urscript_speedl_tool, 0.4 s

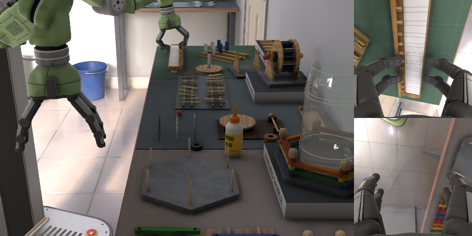R -222 373 794, 0 100 0, 99 0 11, 126, tips 18 -74 147, 18 74 147, -18 74 147, -18 -74 147. L -15 482 1900, 17 99 0, -99 17 1, 38, tips 18 27 130, 18 -27 131, -18 -27 131, -18 27 131. Base. Camera 503, 0 39 92, 100 1 0

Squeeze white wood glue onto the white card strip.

speedl(in_tool([0.001, 0.000, 0.000, 0.00, 0.00, 0.00]), a=5) # right
rq_move(0) # right
set_thumb([0.000, 0.000, 0.000]) # right
set_index([0.000, 0.000, 0.000]) # right
set_middle([0.000, 0.000, 0.000]) # right
set_ring([0.000, 0.000, 0.000]) # right
speedl(in_tool([0.136, -0.002, -0.006, 0.02, 0.01, 0.02]), a=5) # left
rq_move(180) # left
set_thumb([0.000, 0.000, 0.000]) # left
set_index([0.000, 0.000, 0.000]) # left
set_middle([0.000, 0.000, 0.000]) # left
set_ring([0.000, 0.000, 0.000]) # left
set_base([0.000, 0.000, 0.000])
